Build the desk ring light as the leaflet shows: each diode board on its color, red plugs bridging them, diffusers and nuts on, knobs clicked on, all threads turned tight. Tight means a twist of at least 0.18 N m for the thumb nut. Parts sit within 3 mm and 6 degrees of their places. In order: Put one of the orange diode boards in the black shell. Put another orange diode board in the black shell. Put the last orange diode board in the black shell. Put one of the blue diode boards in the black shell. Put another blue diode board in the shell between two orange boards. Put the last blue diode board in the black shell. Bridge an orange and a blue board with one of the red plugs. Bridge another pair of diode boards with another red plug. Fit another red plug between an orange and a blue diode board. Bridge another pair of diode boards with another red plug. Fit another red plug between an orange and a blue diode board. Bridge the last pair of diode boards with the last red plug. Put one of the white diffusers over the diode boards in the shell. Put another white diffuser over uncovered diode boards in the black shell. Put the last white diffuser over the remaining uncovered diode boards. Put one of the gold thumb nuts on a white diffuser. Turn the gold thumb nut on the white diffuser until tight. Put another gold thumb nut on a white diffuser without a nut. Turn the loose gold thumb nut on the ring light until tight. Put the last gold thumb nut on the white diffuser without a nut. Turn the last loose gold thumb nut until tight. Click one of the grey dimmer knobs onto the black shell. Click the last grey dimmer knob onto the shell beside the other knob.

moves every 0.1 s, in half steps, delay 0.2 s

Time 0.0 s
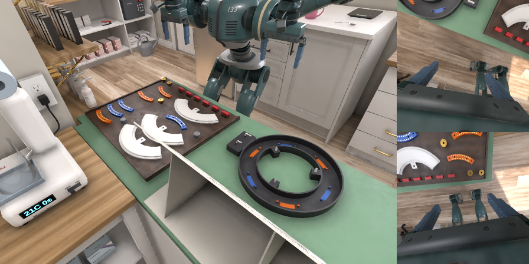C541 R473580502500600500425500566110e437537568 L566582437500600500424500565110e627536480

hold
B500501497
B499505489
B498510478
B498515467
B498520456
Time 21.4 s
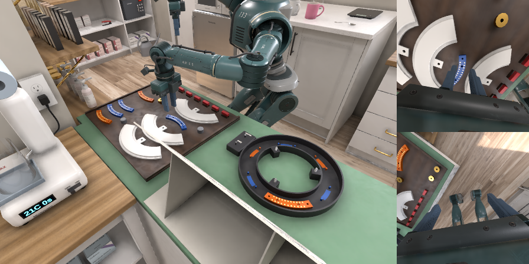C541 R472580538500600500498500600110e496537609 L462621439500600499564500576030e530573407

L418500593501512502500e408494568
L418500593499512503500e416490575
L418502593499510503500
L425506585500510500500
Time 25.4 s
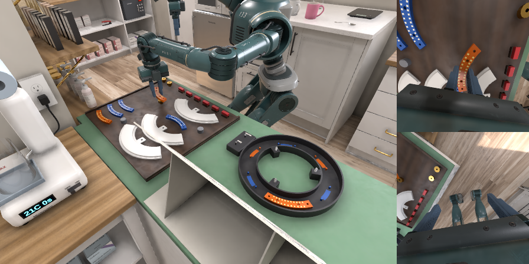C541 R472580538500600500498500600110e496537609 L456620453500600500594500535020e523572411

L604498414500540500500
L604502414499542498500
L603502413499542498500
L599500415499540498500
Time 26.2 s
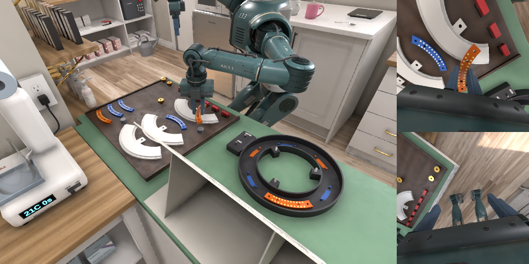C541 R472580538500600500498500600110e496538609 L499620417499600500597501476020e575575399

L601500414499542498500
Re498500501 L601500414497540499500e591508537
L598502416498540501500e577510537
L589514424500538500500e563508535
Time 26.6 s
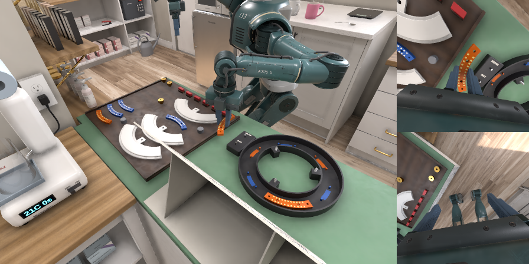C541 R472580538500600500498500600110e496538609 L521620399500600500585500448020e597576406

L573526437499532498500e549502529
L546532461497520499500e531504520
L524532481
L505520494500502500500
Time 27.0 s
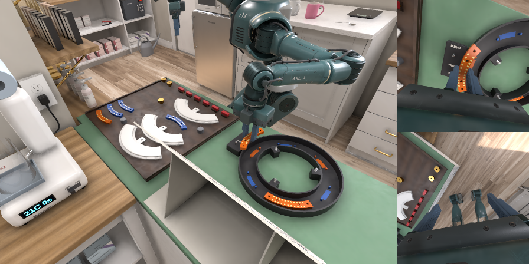C541 R472580538500600500498500600110e496538609 L538624384500600500570500429020e608577412

hold
hold
hold
hold
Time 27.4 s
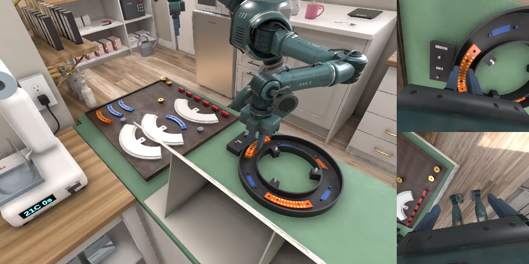C541 R472580538500600500498500600110e496538609 L540627383500600500569500427020e609577412

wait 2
L499504496500498500500
L500510493500496500500
L499520496
L499526498
L500522500
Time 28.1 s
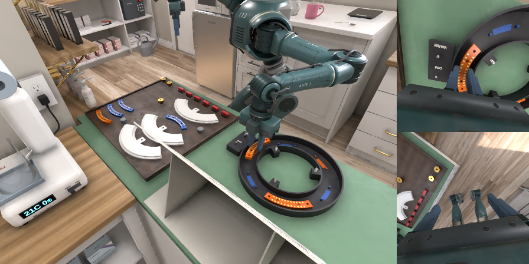C541 R472580538500600500498500600110e496538609 L540630382500600500570500429020e608577412

L500516500
L500514500
L500514500
hold
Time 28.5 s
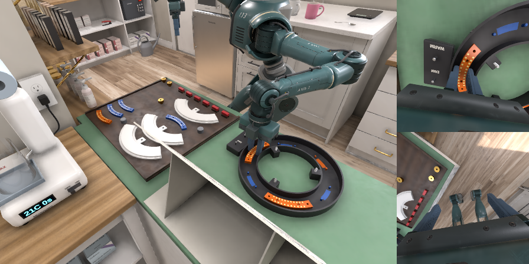C541 R472580538500600500498500600110e496538609 L540634382500600500570500429020e608577412

hold
hold
L500500500
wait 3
L500502500500500500510
L500502500500500500505
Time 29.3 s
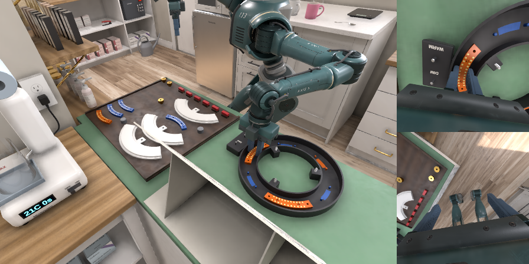C541 R472580538500600500498500600110e496538609 L540634382500600500570500429020e608577412

hold
hold
hold
hold
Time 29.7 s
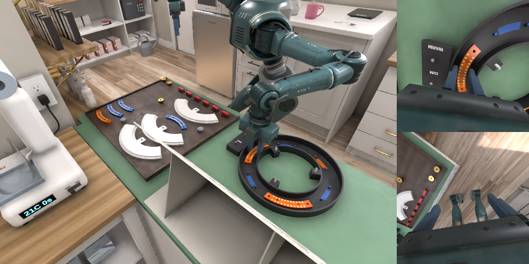C541 R472580538500600500498500600110e496538609 L540634382500600500570500429025e608577412

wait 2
L500486500
L498468501
L488444503500496500500
L472434509500488500500
L437450521500474500500e451498471
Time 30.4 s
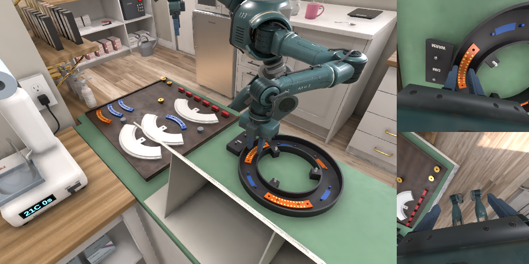C541 R472580538500600500498500600110e496538609 L539628382500600500571500429025e608576412

L400474535502460499500e422498457
L377490541502454499500e399496453
L376496542500452500505
L376498542500450500500
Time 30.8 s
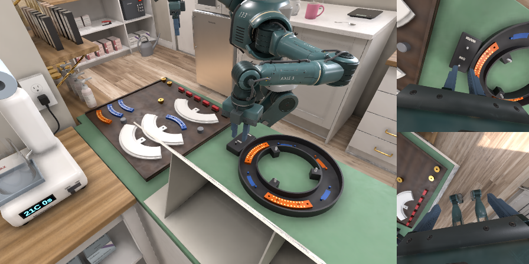C541 R472580538500600500498500600110e496538609 L517620389500600500588500453026e593575404

L374498543500448500500
L374498543500450500500
L376498542500450500500
L374498543500450500500
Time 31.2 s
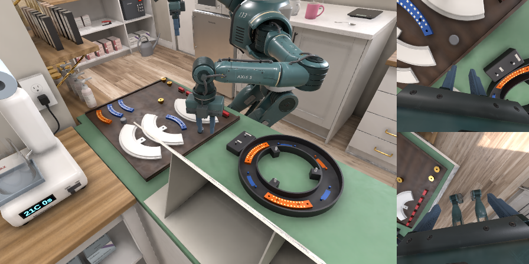C541 R472580538500600500498500600110e496538609 L490620399501600500599499488030e568574399

L374498543498450501500
Re501500502 L373498541499450503500e378494528
L375498540499450503500e379492539
L375496540498450501500e379490554
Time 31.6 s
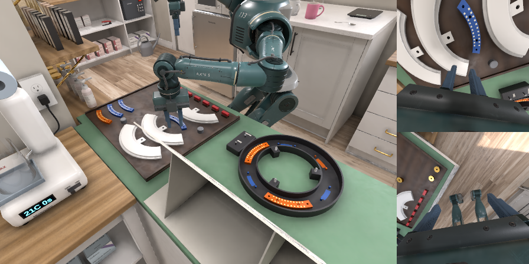C541 R472580538500600500498500600110e496538609 L464620408501600500597499524030e541573403

L375498540498450501500
L381496535499454503500
L395498531499460503500
L424498523498470501500
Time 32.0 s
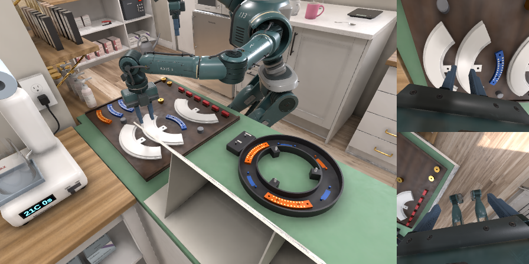C541 R472580538500600500498500600110e496538609 L441619416501600501585499553030e516572417

L453498513498480501500
L480498502
hold
L499500498
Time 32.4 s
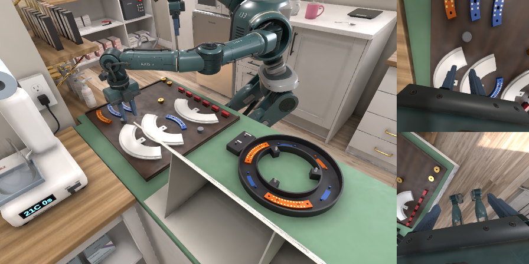C541 R472580538500600500498500600110e496538609 L430619420501600501575499566030e504571429

hold
B501500500
B507496500
B519489500
B532482500
